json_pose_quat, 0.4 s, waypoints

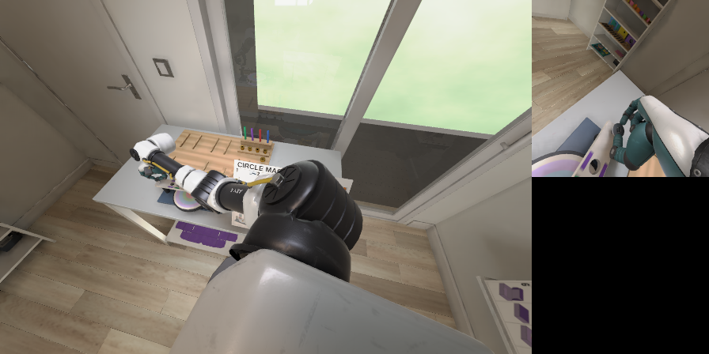R 641 -313 914, 0 0 -100, 94 34 0, 10, tips 17 29 107, 18 63 108, 6 45 63, -10 43 56, -22 42 51. Base. Head -67 53. Camera 22 -72 1549, 23 -55 -80, -92 -39 0
{"arm": {"position": [0.641, -0.313, 0.914], "rotation": [0.000, -0.573, -0.819, 0.000], "gripper": 0.010, "thumb": [0.017, 0.029, 0.107], "index": [0.018, 0.063, 0.108], "middle": [0.006, 0.045, 0.063], "ring": [-0.010, 0.043, 0.056], "little": [-0.022, 0.042, 0.051]}, "base": [0.000, 0.000, 0.000], "head": [-1.170, 0.926]}

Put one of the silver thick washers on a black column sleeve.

{"arm": {"position": [0.641, -0.312, 0.898], "rotation": [0.002, -0.571, -0.821, 0.002], "gripper": 0.007, "thumb": [0.016, 0.030, 0.106], "index": [0.019, 0.059, 0.106], "middle": [0.006, 0.044, 0.066], "ring": [-0.010, 0.042, 0.059], "little": [-0.021, 0.041, 0.053]}, "base": [0.000, -0.001, 0.000], "head": [-1.169, 0.926]}
